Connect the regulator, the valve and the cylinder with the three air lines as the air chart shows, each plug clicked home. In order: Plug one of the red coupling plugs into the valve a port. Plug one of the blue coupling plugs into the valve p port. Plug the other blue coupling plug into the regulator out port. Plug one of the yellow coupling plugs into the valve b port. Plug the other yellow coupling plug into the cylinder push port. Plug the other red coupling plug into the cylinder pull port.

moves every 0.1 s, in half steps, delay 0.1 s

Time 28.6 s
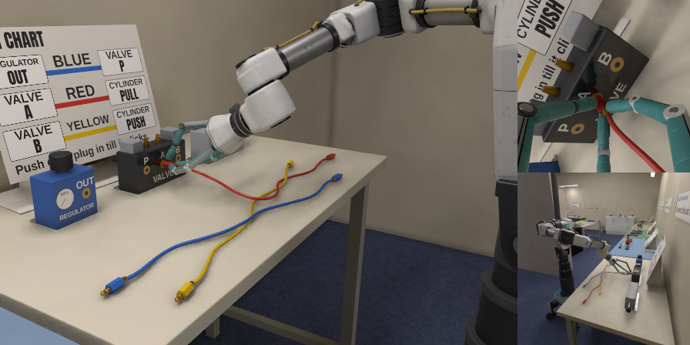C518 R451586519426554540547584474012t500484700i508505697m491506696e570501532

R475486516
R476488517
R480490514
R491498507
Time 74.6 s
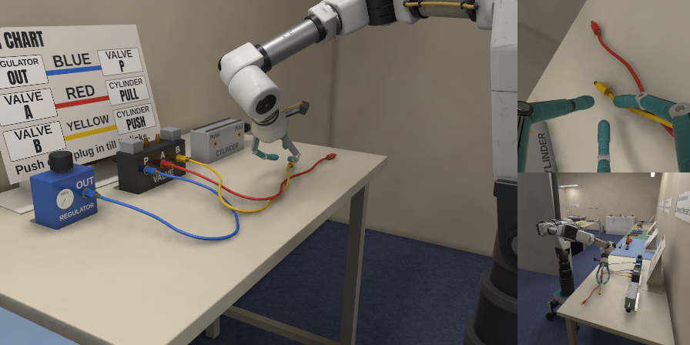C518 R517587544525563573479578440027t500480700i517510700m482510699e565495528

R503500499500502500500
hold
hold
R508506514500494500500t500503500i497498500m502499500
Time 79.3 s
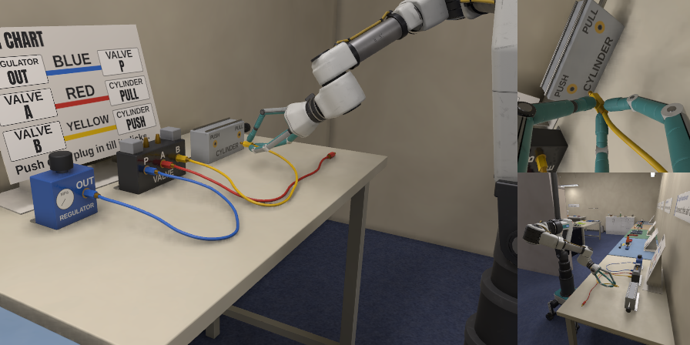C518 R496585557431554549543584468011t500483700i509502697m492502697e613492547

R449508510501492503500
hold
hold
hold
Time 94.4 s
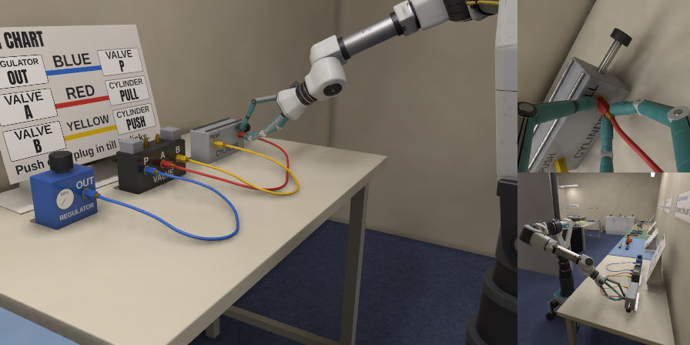C518 R492585591428558538552581473015t500484700i508510696m490509697e616492547

R508500490i486492495m517492494
hold
hold
R502494494
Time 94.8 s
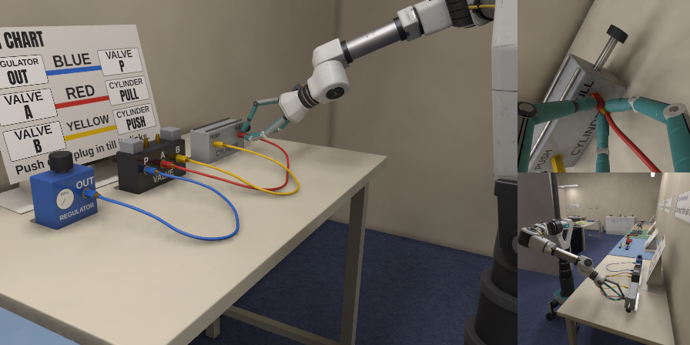C518 R493586590427557538551582473011t500484700i509504696m491504697e620495548

hold
hold
Rt500495500i511508503m489508503
Rt500490500i518513504m481513504
Rt500489500i522515503m477515503
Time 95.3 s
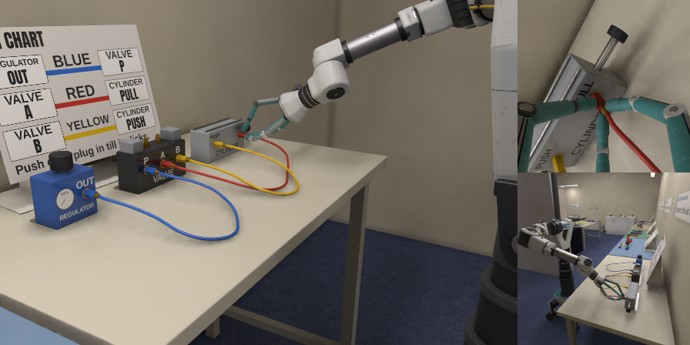C518 R493586590427557538551582473013t500482700i510504697m491504697e620495548

Ri510506501m489506501
Ri500499499m500500499
Rm504497499
R507494492
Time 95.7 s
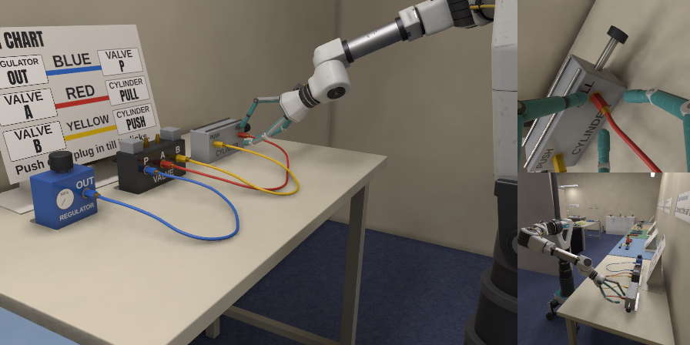C518 R493586590427557538551582473050t500472700i528516700m472517700e620495548

R518488486m502499500
R534472479e537482499
R548452471i499500500
R557434462
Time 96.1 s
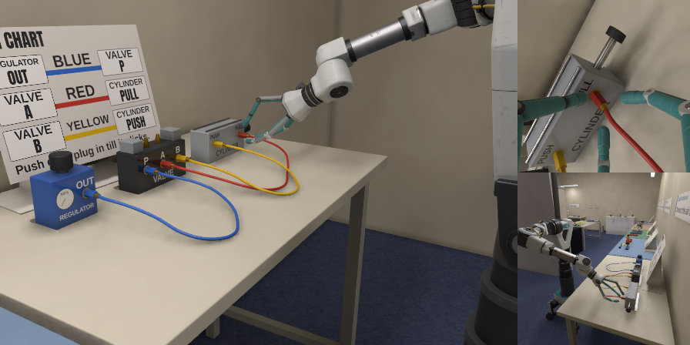C518 R496585588427557538551582473045t500471700i526515699m475515700e624495548

R568426456
R574424453e600482485
R574428453e603490482
R566438457e593498480
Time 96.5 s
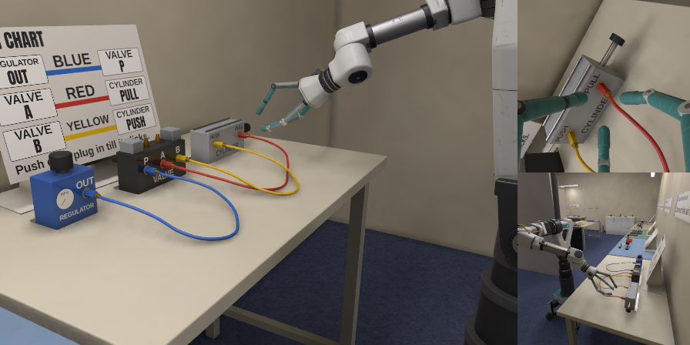C518 R506573582427557538550582474045t500471700i525515699m475515700e638490546

R553450462
R537464471
R520480482
hold
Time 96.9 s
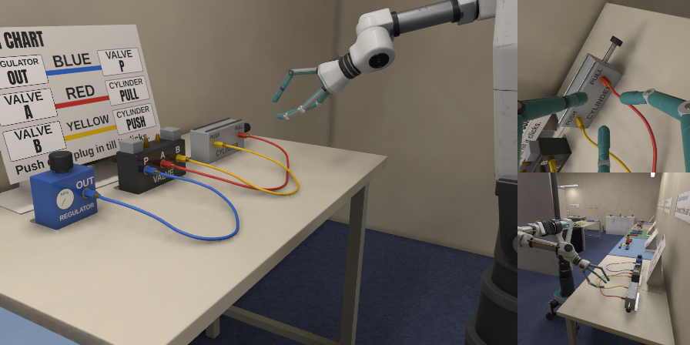C518 R516564576427557538550582473045t500471700i525515699m475515700e652490543

hold
hold
hold
hold
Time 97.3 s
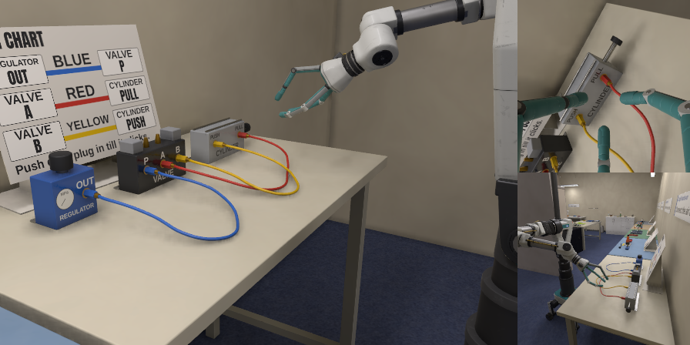C518 R517564576427557538551582473045t500471700i525515699m475515700e653490543

hold
hold
hold
hold
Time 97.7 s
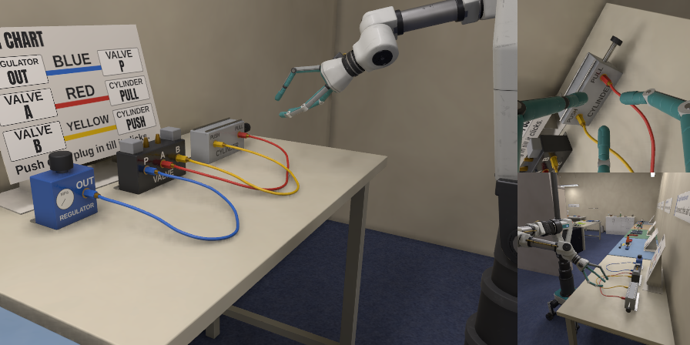C518 R517564576427557538551582473045t500471700i525515699m475515700e653490543

hold
hold
hold
hold
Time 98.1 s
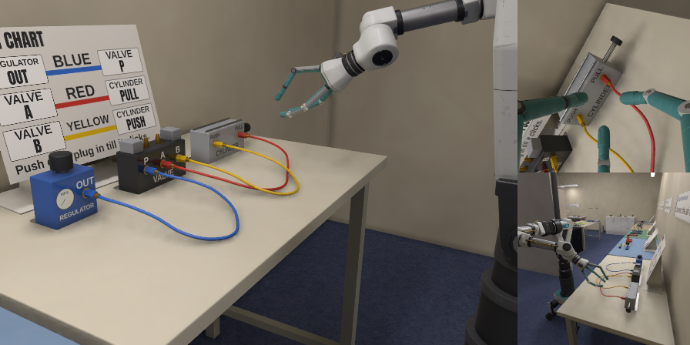C518 R517564576427557538551582473045t500471700i525515699m475515700e653490543

done
